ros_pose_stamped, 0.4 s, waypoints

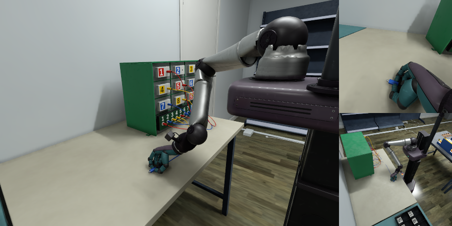R 399 201 -4, 12 51 -86, 98 -17 3, 0, tips 19 35 105, 19 57 108, 7 43 65, -9 41 58, -21 40 53. Base. Camera -9 576 418, 61 -73 -31, -77 -63 -3
pose: {position: {x: 0.3987, y: 0.2013, z: -0.0042}, orientation: {x: -0.734, y: -0.623, z: -0.216, w: 0.161}}
gripper: {position: 0.0004}
thumb: {thumb_x: 0.0191, thumb_y: 0.0346, thumb_z: 0.1054}
index: {index_x: 0.0191, index_y: 0.0566, index_z: 0.1076}
middle: {middle_x: 0.0067, middle_y: 0.0434, middle_z: 0.0649}
ring: {ring_x: -0.0094, ring_y: 0.0412, ring_z: 0.0577}
little: {little_x: -0.0212, little_y: 0.0405, little_z: 0.0525}
base: {forward: 0.0000, left: 0.0000, turn_left: 0.000}

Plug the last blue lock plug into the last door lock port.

pose: {position: {x: 0.3979, y: 0.1997, z: 0.0303}, orientation: {x: -0.737, y: -0.620, z: -0.215, w: 0.160}}
gripper: {position: 0.0000}
thumb: {thumb_x: 0.0184, thumb_y: 0.0427, thumb_z: 0.1016}
index: {index_x: 0.0206, index_y: 0.0474, index_z: 0.1025}
middle: {middle_x: 0.0067, middle_y: 0.0444, middle_z: 0.0629}
ring: {ring_x: -0.0104, ring_y: 0.0422, ring_z: 0.0557}
little: {little_x: -0.0212, little_y: 0.0415, little_z: 0.0515}
base: {forward: 0.0002, left: 0.0000, turn_left: 0.000}
